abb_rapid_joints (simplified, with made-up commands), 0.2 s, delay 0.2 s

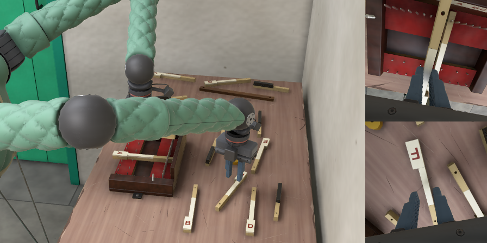R joints 111 19 -123 83 -66 68 -13, 880 -23 61, 0 0 -100, 92 -39 0, 24. L joints 118 39 -114 127 -75 73 80, 584 86 121, -1 0 -100, -3 -100 0, 11. Torso joints 544. Base. Camera 892 -1284 1024, -11 84 -53, 99 13 1
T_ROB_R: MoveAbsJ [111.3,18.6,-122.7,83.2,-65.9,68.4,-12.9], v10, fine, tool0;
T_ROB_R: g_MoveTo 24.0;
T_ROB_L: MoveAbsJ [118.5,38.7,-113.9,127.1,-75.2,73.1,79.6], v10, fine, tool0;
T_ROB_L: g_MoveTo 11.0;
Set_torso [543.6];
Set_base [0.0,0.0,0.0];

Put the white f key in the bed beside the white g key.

T_ROB_L: MoveAbsJ [117.6,38.0,-115.2,127.6,-76.9,71.4,81.7], v60, fine, tool0;
T_ROB_L: g_MoveTo 6.3;
Set_base [0.0,-0.1,0.0];
